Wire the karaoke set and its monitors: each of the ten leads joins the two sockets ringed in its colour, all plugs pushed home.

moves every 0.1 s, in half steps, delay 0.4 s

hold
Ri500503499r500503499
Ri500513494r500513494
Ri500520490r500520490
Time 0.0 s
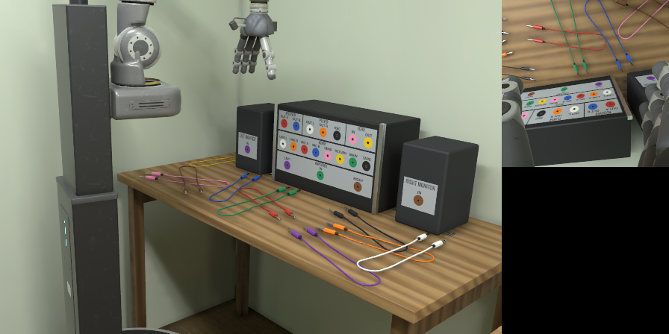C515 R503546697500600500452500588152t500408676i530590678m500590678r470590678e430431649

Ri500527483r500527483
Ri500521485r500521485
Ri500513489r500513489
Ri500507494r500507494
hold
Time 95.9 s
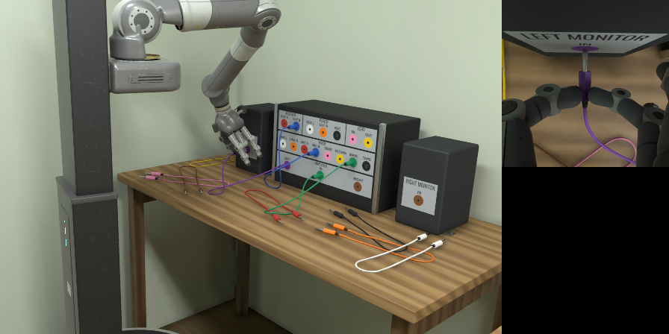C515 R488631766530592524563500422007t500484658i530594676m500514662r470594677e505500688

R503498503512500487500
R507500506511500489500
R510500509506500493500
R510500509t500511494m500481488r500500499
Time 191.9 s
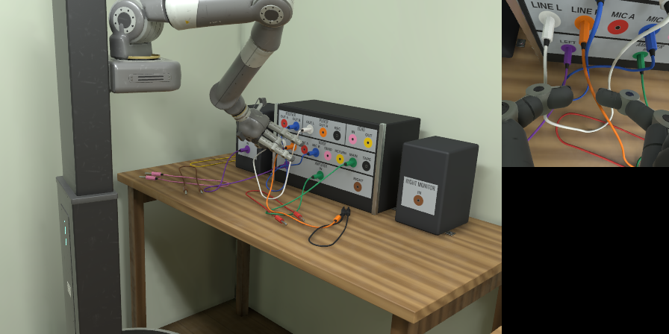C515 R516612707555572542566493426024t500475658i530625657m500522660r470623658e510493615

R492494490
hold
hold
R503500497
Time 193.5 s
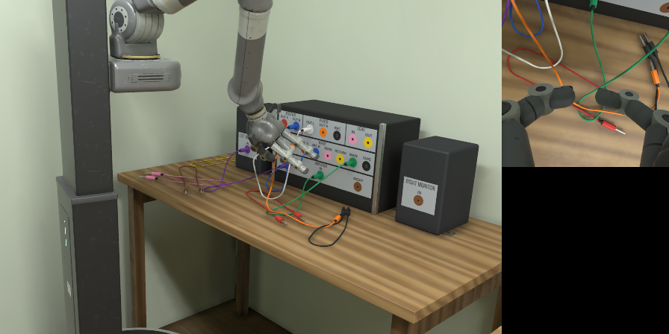C515 R523614665539585536575493435023t500476658i530625657m500522660r470623658e493468595

R539514411491492505500
R542514412491494505500
R539516411491494504500
R537522411491494504500
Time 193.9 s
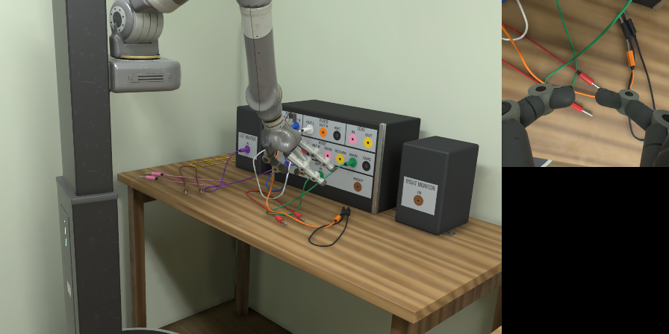C515 R532617645533588533579493440023t500476658i530625657m500522660r470623658e487466588

R533536422491494504500
R527550436491496504500
R517552460
R508546482496500501500
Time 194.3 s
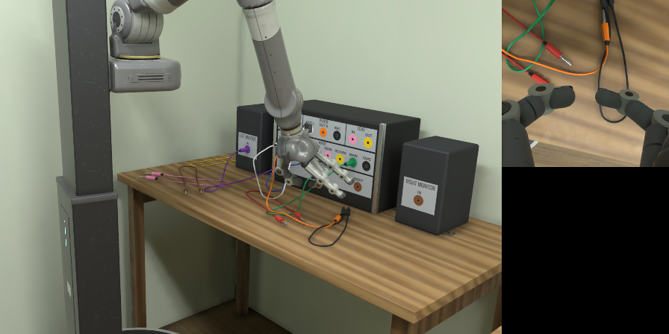C515 R542622622528592528583492445023t500476658i530625657m500522660r470623658e483470582

R502528493
hold
hold
hold
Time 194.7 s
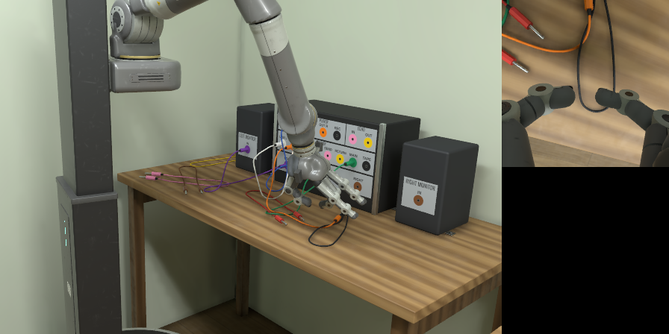C515 R546632612525593526585492447023t500476658i530625657m500522660r470623658e486478580

R504520509500496500500
R507542519500492500500
R507552523500492500500
R506552521500492500500
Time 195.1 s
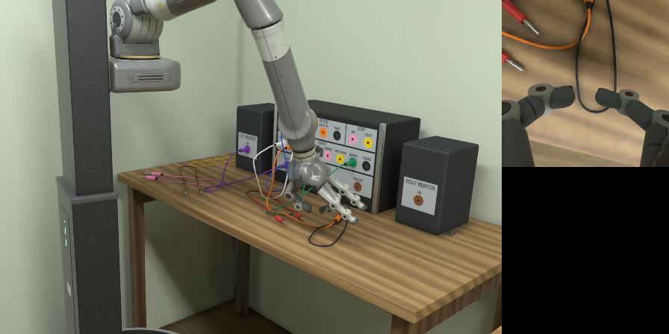C515 R546634612525594525585491447023t500476658i530625657m500522660r470623658e488480581

R504546516500494500500
R501538508499496498500
R501532502
R500526500
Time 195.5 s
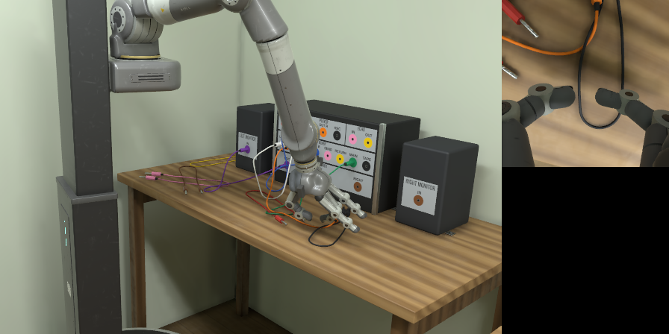C515 R548643616523594526587492452023t500476658i530625657m500522660r470623658e491488581

R500514500
R500506500
hold
Rt500499502
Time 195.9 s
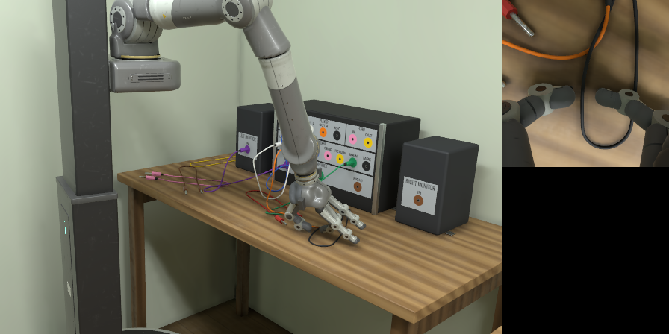C515 R548651618523594527589491455023t500476658i530625657m500522660r470623658e493496582

Rt500502502m500496500
Rt500503502m500495500
Rm500495500
Rt500503502m500495500
Rt500502501m500495500
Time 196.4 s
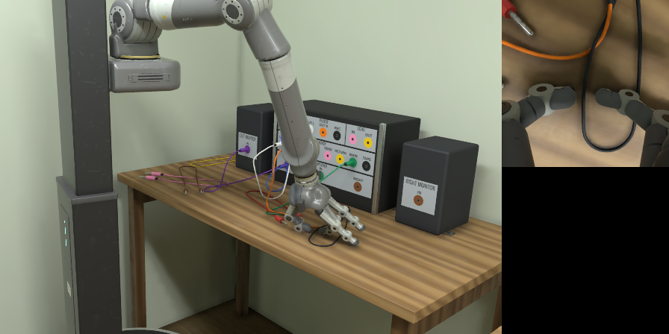C515 R548652618523594527589491455021t500477656i530625657m500522660r470623658e494498582

Rt500502501m500495500
Rt500503501m500495500
Rm500495500
Rt500503502m500495500
